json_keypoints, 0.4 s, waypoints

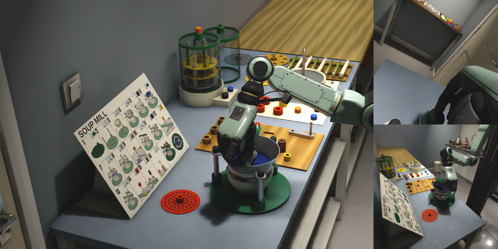R 528 235 166, -1 3 -100, 17 98 3, 9, tips 22 35 128, 24 75 130, 8 52 85, -14 48 75. Base. Camera -66 1457 1059, 46 -74 -49, -87 -50 -6
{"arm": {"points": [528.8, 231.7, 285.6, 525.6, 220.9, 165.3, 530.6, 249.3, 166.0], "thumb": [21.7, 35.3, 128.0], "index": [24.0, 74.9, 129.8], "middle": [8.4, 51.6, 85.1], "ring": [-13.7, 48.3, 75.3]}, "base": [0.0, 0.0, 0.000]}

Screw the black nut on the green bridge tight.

{"arm": {"points": [526.2, 230.0, 286.2, 520.8, 225.3, 165.9, 534.1, 240.2, 166.4], "thumb": [23.2, 46.4, 124.2], "index": [25.8, 64.9, 126.0], "middle": [8.4, 51.8, 78.2], "ring": [-13.7, 49.4, 70.2]}, "base": [0.5, 0.0, 0.000]}
